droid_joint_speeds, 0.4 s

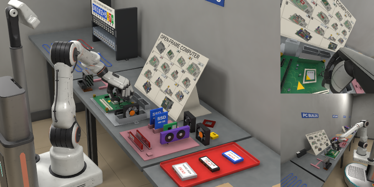R joints -46 4 115 -68 76 85, 500 245 848, 6 -5 -100, 79 -60 8, 3, tips 24 49 155, 25 83 157, 9 64 91, -14 60 82, -31 58 74. Torso joints 326. Base. Camera -586 -1582 1888, 50 76 -42, 83 -55 0

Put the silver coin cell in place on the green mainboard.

[0.01, 0.05, 0.07, 0.00, -0.12, 0.14, 1.00, 0.000, 0.000, 0.000, 0.000, 0.000, 0.000, 0.000, 0.000, 0.000, 0.000, 0.000, 0.000, 0.000, 0.000, 0.000, 0.000, 0.000, 0.000, 0.000]
